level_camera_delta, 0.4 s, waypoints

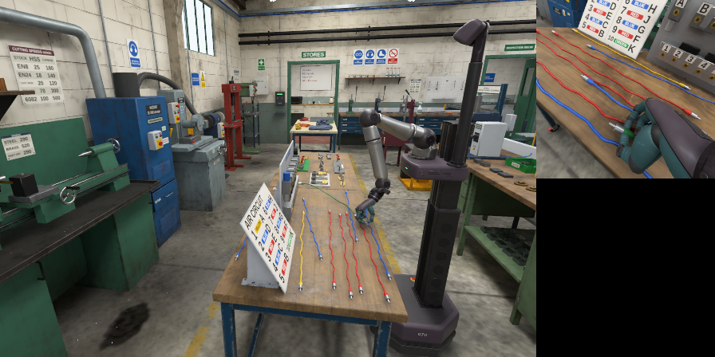R 491 698 1363, 2 94 -34, -100 0 -7, 2, tips 18 34 106, 19 57 108, 7 45 62, -10 43 56, -22 41 51. Base. Camera 709, -1 31 95, 100 2 0

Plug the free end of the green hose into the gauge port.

R497436569501524500498t502520487i504479485m500500500r500500500l500500500 B500500500
